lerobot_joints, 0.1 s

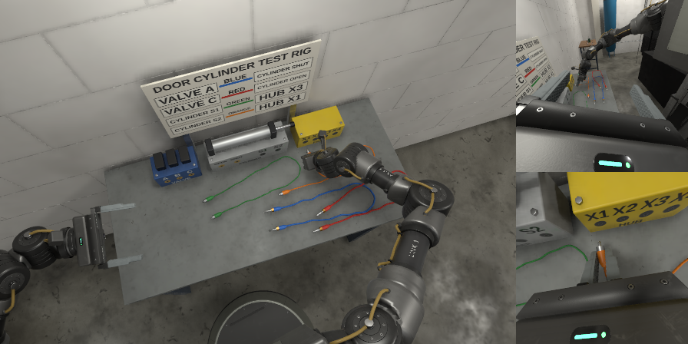R joints 51 61 -73 86 -39 -28 -76, 589 -488 915, 52 -6 -85, -12 -99 0, 13. L joints 64 42 -50 101 -50 46 -136, 488 94 1282, -27 -96 -10, -91 28 -30, 110. Torso joints 879. Base. Camera 231 -115 2052, 32 -14 -94, -44 -90 -1
{"right_j1.pos": 50.7, "right_j2.pos": 60.5, "right_j3.pos": -72.6, "right_j4.pos": 86.3, "right_j5.pos": -38.7, "right_j6.pos": -28.3, "right_j7.pos": -75.5, "right_grip.pos": 12, "left_j1.pos": 63.7, "left_j2.pos": 42.3, "left_j3.pos": -50.3, "left_j4.pos": 100.8, "left_j5.pos": -49.6, "left_j6.pos": 45.7, "left_j7.pos": -136.2, "left_grip.pos": 100, "t1.pos": 879.0, "forward.pos": 0.0, "left.pos": 0.0, "turn_left.pos": 0.0}

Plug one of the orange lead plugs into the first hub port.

{"right_j1.pos": 51.3, "right_j2.pos": 58.7, "right_j3.pos": -72.5, "right_j4.pos": 82.2, "right_j5.pos": -38.9, "right_j6.pos": -28.1, "right_j7.pos": -75.6, "right_grip.pos": 0, "left_j1.pos": 63.7, "left_j2.pos": 42.3, "left_j3.pos": -50.3, "left_j4.pos": 100.9, "left_j5.pos": -49.5, "left_j6.pos": 45.6, "left_j7.pos": -136.2, "left_grip.pos": 100, "t1.pos": 879.1, "forward.pos": 0.0, "left.pos": 0.0, "turn_left.pos": 0.0}
